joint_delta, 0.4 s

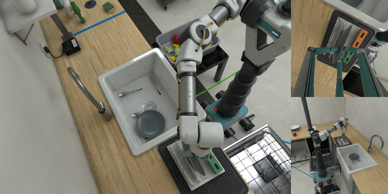R joints 106 -15 -115 47 -65 78 65, 577 232 356, 11 -2 -99, -98 13 -11, 0, tips 0 -11 195, 4 1 198, -2 2 198. Torso joints 473. Base. Camera 731 329 1285, -11 -45 -89, -86 49 -14

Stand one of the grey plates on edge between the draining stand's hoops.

R493495498481500502488502t500502499i495497497m505497497
